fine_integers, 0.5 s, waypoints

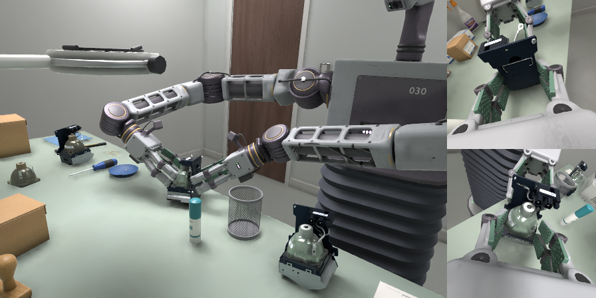R 429 -487 74, -21 78 -58, 93 35 12, 62. L 399 -405 66, 35 -78 -53, -93 -34 -11, 65. Camera 982 40 397, -79 -52 -31, -56 83 3
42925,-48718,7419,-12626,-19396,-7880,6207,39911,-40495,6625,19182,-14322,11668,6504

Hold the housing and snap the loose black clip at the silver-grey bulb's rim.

42440,-47494,7023,-12369,-19534,-7819,5320,39905,-40495,6584,19202,-14353,11654,5518
